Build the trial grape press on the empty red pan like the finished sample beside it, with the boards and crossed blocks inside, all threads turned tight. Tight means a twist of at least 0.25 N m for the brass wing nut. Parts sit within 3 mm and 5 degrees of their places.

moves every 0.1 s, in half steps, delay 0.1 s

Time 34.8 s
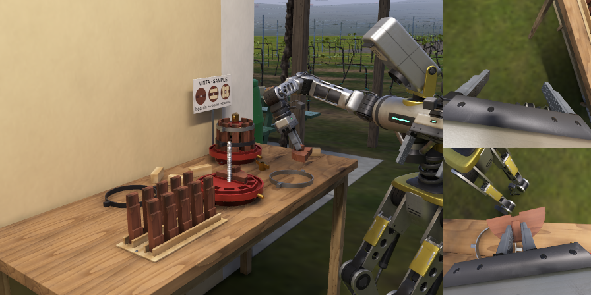C515 R571610636546587481462500408017e587557710 L617584493460590482459500591110e699577495

B565500504
B566501504
B564501504
B560500503
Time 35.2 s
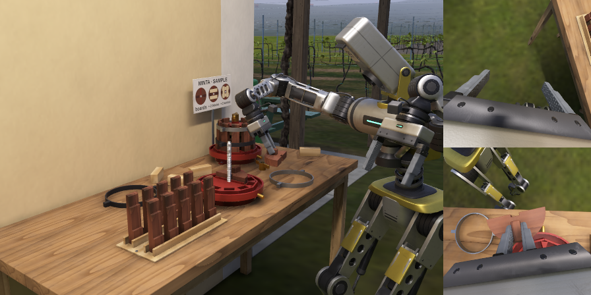C515 R545610623546587482463500407017e560557697 L592584480460590482458500591110e675577483

B555500503
B548500503
B540500502
B530500502
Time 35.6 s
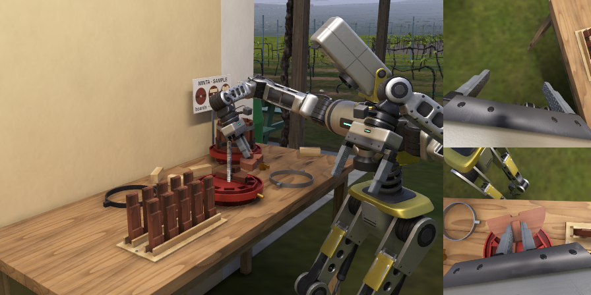C515 R523610612547587482464500407017e536557686 L572585470461590482457500590110e654577473

B519500501
B508500501
hold
hold
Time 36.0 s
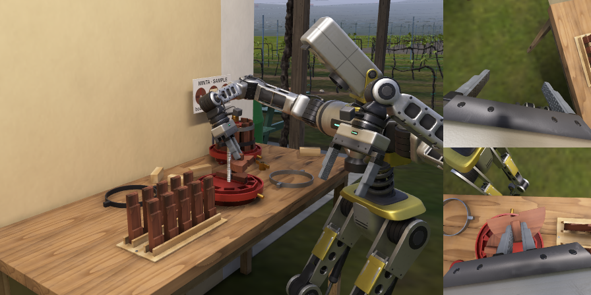C515 R517610609547587482464500407017e527557681 L566585467461590481457500590110e646577469

hold
hold
R492504496500486500500
R482512492500470500500
